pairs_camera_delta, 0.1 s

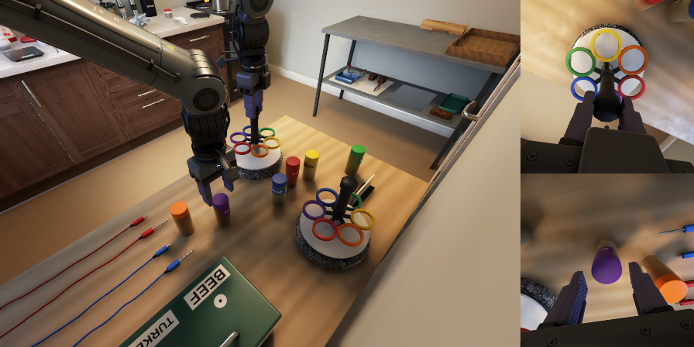R -102 46 597, 1 71 70, -70 51 -50, 54. L -18 -188 723, 1 71 70, -46 63 -63, 34. Base. Camera 579, -1 -71 -70

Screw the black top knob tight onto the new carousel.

R: position x=+0 y=+0 z=+0 | L: position x=+0 y=-1 z=-1 rotation rx=+0.0 ry=+0.2 rz=+0.3 grip=+15 | base forward=+0 left=+0 turn_left=+0.0
